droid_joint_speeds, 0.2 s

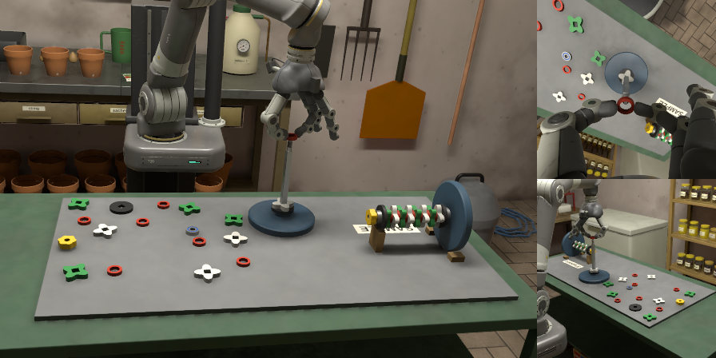R joints -23 19 9 76 -36 103 -118, 543 279 231, 0 0 -100, -46 89 0, 24, tips 0 -26 158, 30 105 171, 0 21 160, -30 105 171. Torso joints 620. Base. Camera 1807 -28 713, -89 19 -41, 16 98 9

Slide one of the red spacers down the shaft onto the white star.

[0.02, -0.01, 0.01, 0.13, 0.07, -0.17, 0.07, 0.94, 0.000, 0.000, 0.000, 0.000, 0.000, 0.000, 0.000, 0.000, 0.000, 0.000, 0.000, 0.000, 0.000, 0.000, 0.000, 0.00]
